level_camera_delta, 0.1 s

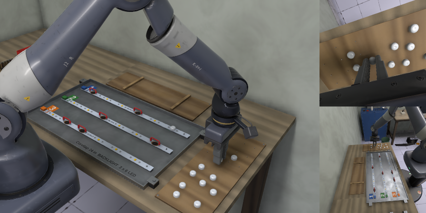R 165 611 689, 1 100 1, -61 1 -79, 16. Base. Camera 640, 0 55 84, 100 -1 0

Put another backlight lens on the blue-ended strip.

R480484523500500500484 B500500500
